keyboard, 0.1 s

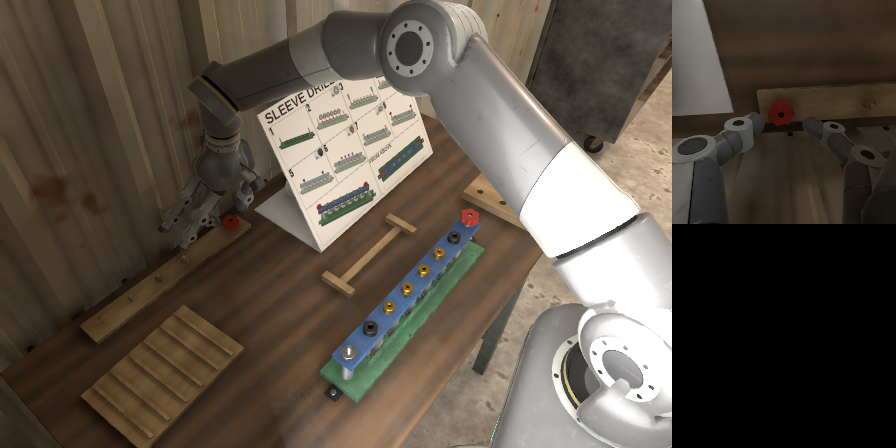R -205 756 767, -8 100 3, -71 -4 -70, 44, tips 0 -35 176, 30 124 157, 0 32 178, -30 123 158. Base. Camera 816, 1 72 70, 100 -2 0

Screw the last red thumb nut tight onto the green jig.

> x1
